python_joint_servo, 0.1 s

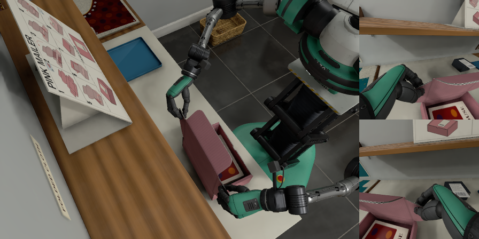R joints 53 58 -51 108 55 -44 74, 583 -153 999, 18 65 -74, 97 -23 4, 0, tips 15 41 124, 20 54 125, 4 54 125, -12 53 122, -28 51 109. L joints 43 27 -16 87 61 -67 27, 621 141 1001, 0 -67 -74, -100 5 -4, 0, tips 16 -39 124, 21 -52 125, 5 -51 125, -13 -50 122, -27 -49 109. Torso joints 279. Base. Camera 893 297 1884, -28 -43 -86, -84 54 1
right.servo_j([0.927, 1.014, -0.890, 1.877, 0.955, -0.771, 1.289])
right.gripper.move(0.000)
right.move_thumb(0.015, 0.041, 0.124)
right.move_index(0.020, 0.054, 0.125)
right.move_middle(0.004, 0.054, 0.125)
right.move_ring(-0.012, 0.053, 0.122)
right.move_little(-0.028, 0.051, 0.109)
left.servo_j([0.744, 0.475, -0.282, 1.517, 1.063, -1.169, 0.464])
left.gripper.move(0.000)
left.move_thumb(0.016, -0.039, 0.124)
left.move_index(0.021, -0.052, 0.125)
left.move_middle(0.005, -0.051, 0.125)
left.move_ring(-0.013, -0.050, 0.122)
left.move_little(-0.027, -0.049, 0.109)
torso.move(0.279)
base.move(0.000, 0.000, 0.000)

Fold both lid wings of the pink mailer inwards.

right.servo_j([0.868, 0.996, -0.863, 1.985, 0.667, -0.896, 1.616])
right.move_thumb(0.017, 0.062, 0.115)
right.move_index(0.020, 0.042, 0.120)
right.move_middle(0.004, 0.050, 0.123)
right.move_ring(-0.012, 0.048, 0.120)
left.servo_j([0.647, 0.488, -0.275, 1.684, 0.865, -1.130, 0.734])
left.move_thumb(0.017, -0.059, 0.116)
left.move_index(0.020, -0.041, 0.120)
left.move_middle(0.004, -0.047, 0.123)
left.move_ring(-0.012, -0.046, 0.120)
